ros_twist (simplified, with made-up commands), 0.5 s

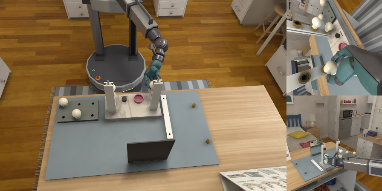R 796 263 162, 99 14 1, 9 -64 -76, 45, tips 14 14 122, 24 73 123, 7 74 124, -8 28 66, -17 31 57. Base. Camera 1414 148 973, -56 6 -83, 4 100 5

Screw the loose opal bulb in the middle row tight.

twist: {linear: {x: -0.023, y: -0.003, z: 0.006}, angular: {x: -1.98, y: -0.11, z: 0.01}}
gripper: {position: 0.051}
thumb: {thumb_x: 0.003, thumb_y: 0.009, thumb_z: 0.000}
index: {index_x: 0.000, index_y: 0.004, index_z: -0.001}
middle: {middle_x: 0.000, middle_y: 0.005, middle_z: -0.002}
ring: {ring_x: -0.002, ring_y: 0.003, ring_z: 0.019}
little: {little_x: -0.002, little_y: 0.001, little_z: 0.022}
cmd_vel: {linear: {x: 0.000, y: 0.000}, angular: {z: 0.000}}
